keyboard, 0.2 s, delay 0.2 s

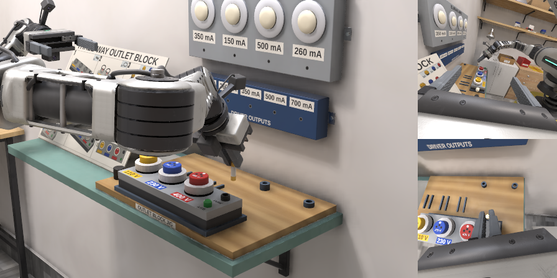R 43 373 1050, 33 77 54, 86 0 -51, 9. L -318 212 1363, 69 7 -72, -73 -1 -69, 110. Camera 506, 0 30 95, 100 0 0

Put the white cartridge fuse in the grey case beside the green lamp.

R> a2 f3 s4 x9
